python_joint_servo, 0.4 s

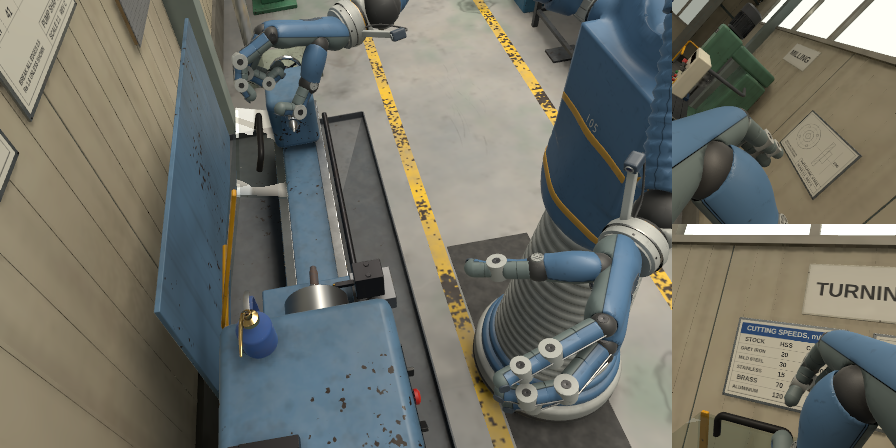R joints 109 19 90 81 35 43 -87, 911 118 723, 59 50 -64, 74 -1 68, 22, tips 30 42 176, 31 108 178, 10 70 119, -18 65 106. L joints 159 -11 -44 137 -12 55 109, 628 608 680, 98 -9 -18, -10 -99 -9, 154, tips 26 17 196, 37 -167 199, 7 -168 200, -22 -169 194. Torso joints 560. Camera 817 930 1316, 0 -64 -76, -98 14 -11
right.servo_j([1.909, 0.323, 1.568, 1.418, 0.608, 0.745, -1.514])
right.gripper.move(0.022)
right.move_thumb(0.030, 0.042, 0.176)
right.move_index(0.031, 0.108, 0.178)
right.move_middle(0.010, 0.070, 0.119)
right.move_ring(-0.018, 0.065, 0.106)
left.servo_j([2.776, -0.196, -0.774, 2.390, -0.210, 0.953, 1.896])
left.gripper.move(0.154)
left.move_thumb(0.026, 0.017, 0.196)
left.move_index(0.037, -0.167, 0.199)
left.move_middle(0.007, -0.168, 0.200)
left.move_ring(-0.022, -0.169, 0.194)
torso.move(0.560)

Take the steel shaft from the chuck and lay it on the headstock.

right.servo_j([1.946, 0.359, 1.575, 1.462, 0.679, 0.771, -1.552])
right.move_ring(-0.018, 0.065, 0.107)
left.servo_j([2.770, -0.193, -0.773, 2.386, -0.206, 0.953, 1.896])
